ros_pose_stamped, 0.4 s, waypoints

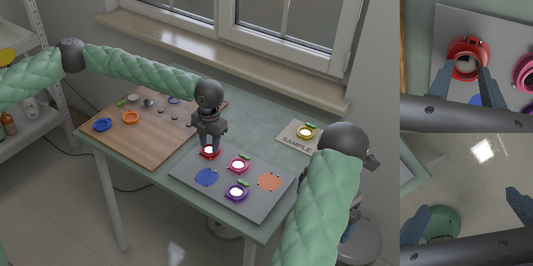R 774 -525 269, 0 0 -100, 0 -100 0, 110. L 841 -23 51, 0 0 -100, 30 -95 0, 37. Camera 274 -820 995, 41 62 -67, 82 -57 -2
right_pose: {position: {x: 0.7743, y: -0.5249, z: 0.2687}, orientation: {x: -1.000, y: 0.000, z: 0.001, w: 0.001}}
right_gripper: {position: 0.1100}
left_pose: {position: {x: 0.8411, y: -0.0226, z: 0.0513}, orientation: {x: -0.989, y: -0.151, z: 0.001, w: 0.001}}
left_gripper: {position: 0.0370}

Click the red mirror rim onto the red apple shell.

right_pose: {position: {x: 0.7742, y: -0.5250, z: 0.2687}, orientation: {x: -1.000, y: 0.001, z: 0.001, w: 0.000}}
left_pose: {position: {x: 0.8410, y: -0.0219, z: 0.0405}, orientation: {x: -0.989, y: -0.151, z: 0.001, w: 0.001}}
